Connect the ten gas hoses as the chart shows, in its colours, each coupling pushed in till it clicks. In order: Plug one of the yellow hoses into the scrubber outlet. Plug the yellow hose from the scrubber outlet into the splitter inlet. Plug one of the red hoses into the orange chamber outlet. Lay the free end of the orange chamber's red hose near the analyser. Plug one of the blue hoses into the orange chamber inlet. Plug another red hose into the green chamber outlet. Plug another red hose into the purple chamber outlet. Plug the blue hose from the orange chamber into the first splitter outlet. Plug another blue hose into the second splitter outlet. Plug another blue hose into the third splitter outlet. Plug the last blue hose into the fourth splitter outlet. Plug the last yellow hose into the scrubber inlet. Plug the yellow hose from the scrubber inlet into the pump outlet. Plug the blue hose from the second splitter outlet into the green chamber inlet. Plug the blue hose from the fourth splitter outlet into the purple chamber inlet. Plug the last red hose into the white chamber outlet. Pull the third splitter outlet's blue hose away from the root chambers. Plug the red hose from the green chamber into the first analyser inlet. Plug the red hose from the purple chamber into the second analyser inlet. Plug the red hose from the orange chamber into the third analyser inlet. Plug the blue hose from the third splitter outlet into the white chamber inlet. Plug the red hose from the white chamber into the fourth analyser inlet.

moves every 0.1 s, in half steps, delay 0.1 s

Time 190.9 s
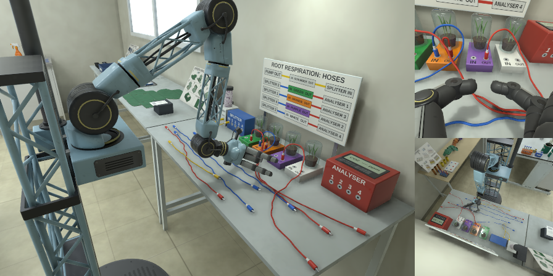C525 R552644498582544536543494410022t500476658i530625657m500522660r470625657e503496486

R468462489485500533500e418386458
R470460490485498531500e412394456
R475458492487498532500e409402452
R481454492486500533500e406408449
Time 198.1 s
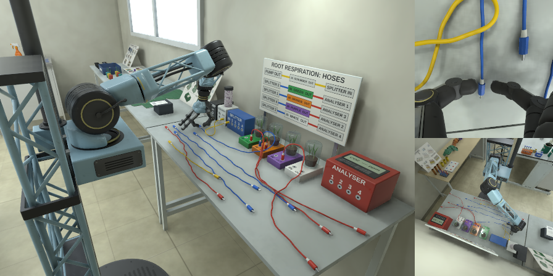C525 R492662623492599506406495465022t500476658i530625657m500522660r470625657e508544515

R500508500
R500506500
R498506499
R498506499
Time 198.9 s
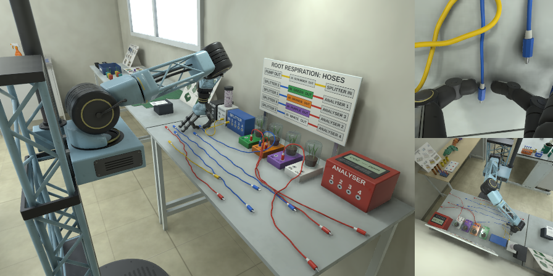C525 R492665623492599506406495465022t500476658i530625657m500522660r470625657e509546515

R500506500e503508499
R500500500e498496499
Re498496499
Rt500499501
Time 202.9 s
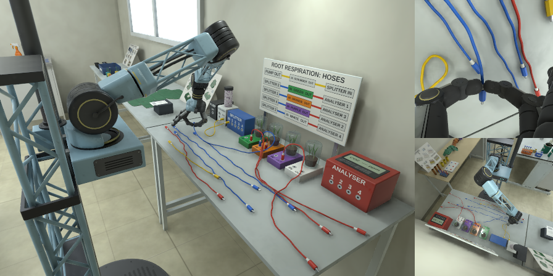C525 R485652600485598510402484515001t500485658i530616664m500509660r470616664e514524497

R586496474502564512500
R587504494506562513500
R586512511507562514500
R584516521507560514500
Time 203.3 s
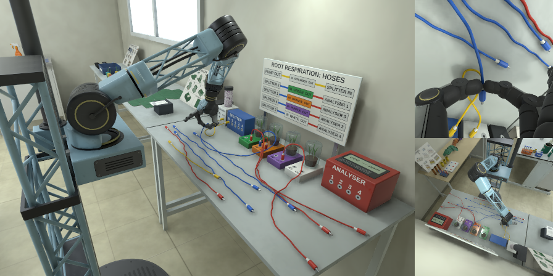C525 R502652598483596521422474556001t500485658i530616664m500509660r470616664e518523487

R580518526507556514500
R574518526508548512500e517530490
R559516524506528507500e514534497
R545514522e509532506
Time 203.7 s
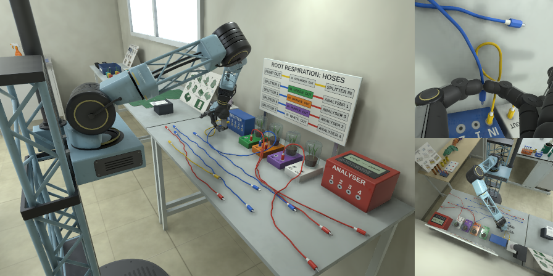C525 R518656604483594530447466577001t500485658i530616664m500509660r470616664e522529485

R522508515e503518508
R507502505501500498500e501504503
hold
hold
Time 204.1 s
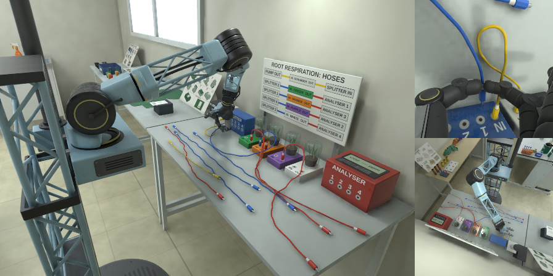C525 R521657606484594531447465577001t500485658i530616664m500509660r470616664e522532486

hold
R504498501
R507494503
R511494505
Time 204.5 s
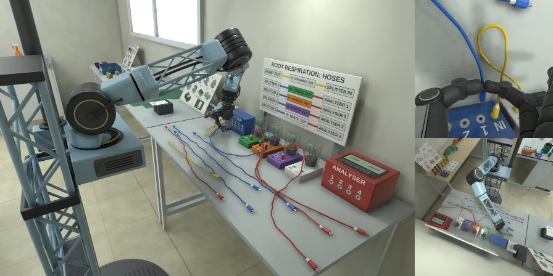C525 R522657606484594531447465577001t500485658i530616664m500509660r470616664e522532486

R510494502
R510496502
R510496502
R509496504
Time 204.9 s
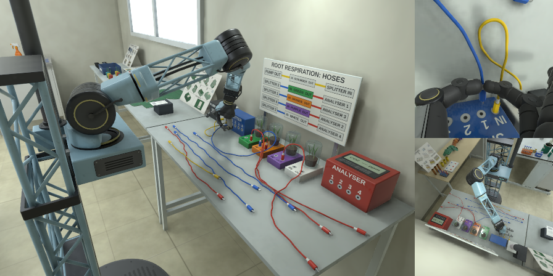C525 R524656607484594531447466577001t500485658i530616664m500509660r470616664e523532486

R509494504
R509494504
R510496502
R510496502
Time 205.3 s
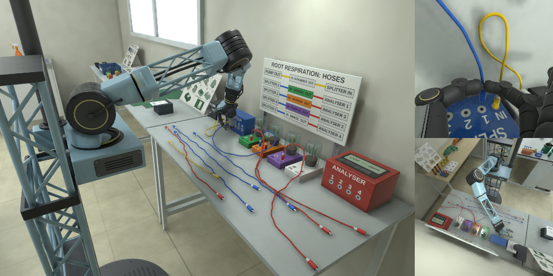C525 R526655607484594531447465577001t500485658i530616664m500509660r470616664e523533486

R509494504
R509496504
R509498506
R509502506
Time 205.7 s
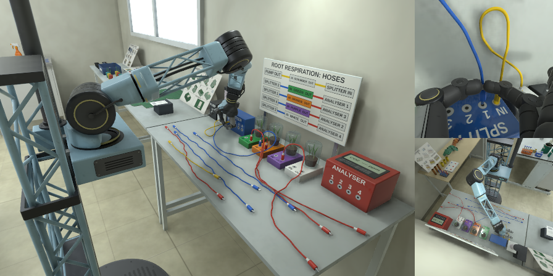C525 R528654608484594531447465577001t500485658i530616664m500509660r470616664e523534487

R508504507
R506506507
R504504506
R505504504
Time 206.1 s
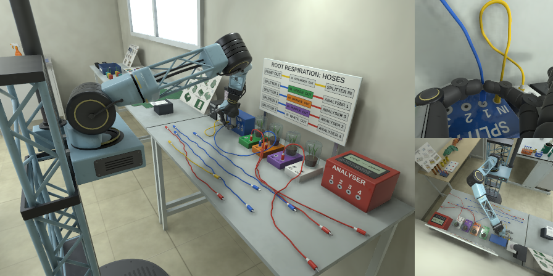C525 R529655610484594531447465577001t500485658i530616664m500509660r470616664e523536488

R505504504
R503504503
R502504505
R502504505
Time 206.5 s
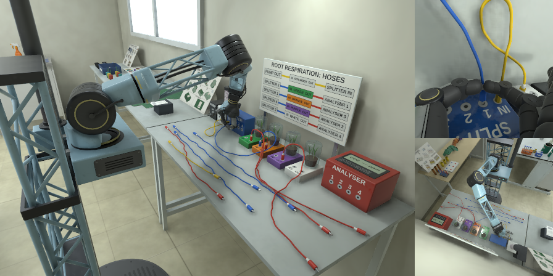C525 R530656611484594531447466577000t500485658i530616664m500509660r470616664e523537489

R503504503
R500498500t500504498i500499501m500494496r500498501
Ri500497502m500493496r500497502
hold
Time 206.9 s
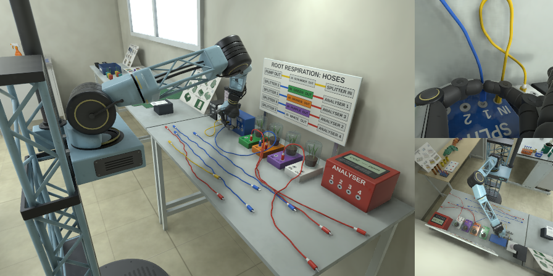C525 R530656611484594531447466577000t500485658i530615665m500509660r470614665e523537489

Rt500505497i500496502m500491495r500497502
Rt500506497i500497502r500497502
Ri500497502m500490494r500496503
Rt500507496i500497502r500496503
R500496504i500497502m500489493r500496502
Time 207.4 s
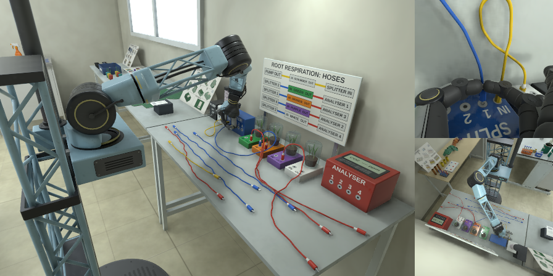C525 R530656611484594531447466577000t500486658i530610668m500509660r470610668e523537489

R501492509i500496502m500488493r500496502
R504492510t500508495i500496502m500487492r500497502
R509494510
Rt500510494i500497502m500486491r500497502
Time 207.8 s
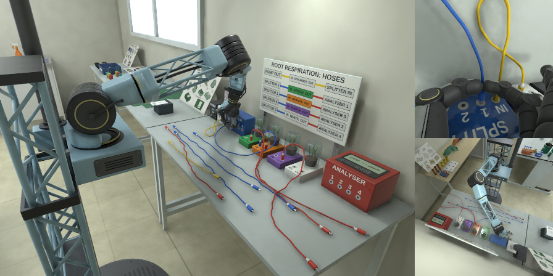C525 R530655612484594530447466578000t500485658i530606670m500508660r470606670e522537490

R504498506
Rt500511494i500496502m500484490r500496502
Ri500496502r500496502
Rt500512493i500496502m500483489r500496502
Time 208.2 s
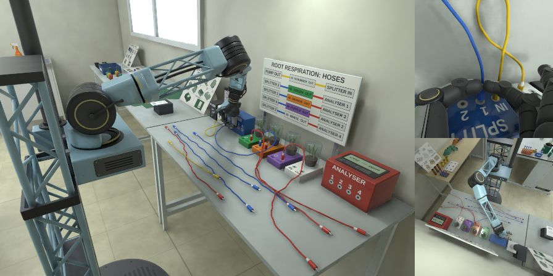C525 R530655612484594531447466578000t500485658i530602672m500508660r470603672e522538490

Ri500497502m500482488r500496502
R505498504t500513492i500496502r500496502
R509496506
R512494507i500497502m500481487r500497501
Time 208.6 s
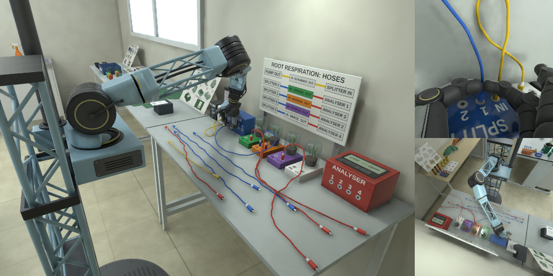C525 R531655612484594530447466578000t500485658i530597675m500508660r470598675e522538490

R516494509
R520496510
R523496513i500498501r500499501
R519496512
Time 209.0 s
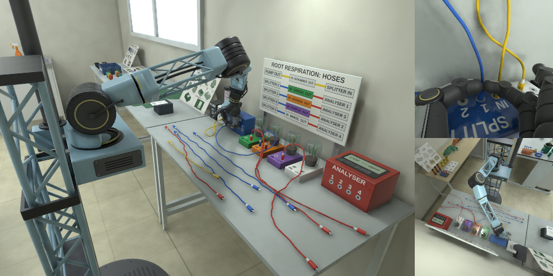C525 R532655613483594530447466578000t500485658i530596676m500508660r470596675e522539491

hold
hold
hold
R510498506
R502498501
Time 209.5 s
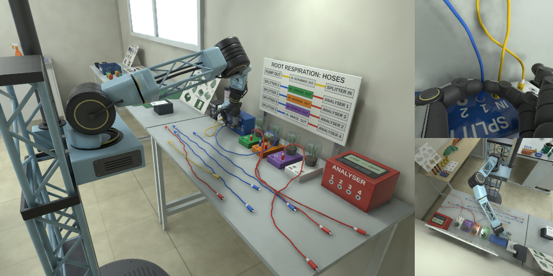C525 R532655613484594531447465577000t500485659i530595676m500508660r470596676e522538491

R500498500t500509494i500507496m500488491r500505497
Rt500500498i500520488m500501497r500511494
R502498501499500502500t500493500i500521488m500510499r500523485
R502498501t500492500i500516489m500512500r500516490
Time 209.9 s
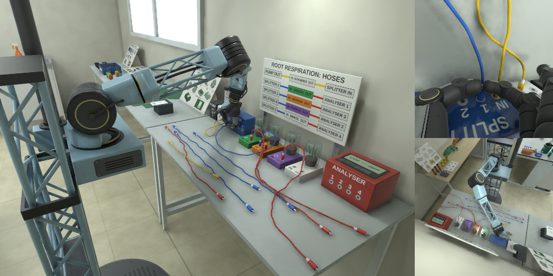C525 R532655613484594531447465578003t500484658i530611667m500510659r470607670e522538491

Rt500492501i500513490r500514491
Rt500494500i500505495m500505501r500513490
Rt500499499i500505496
Rt500501500i500504496r500508493
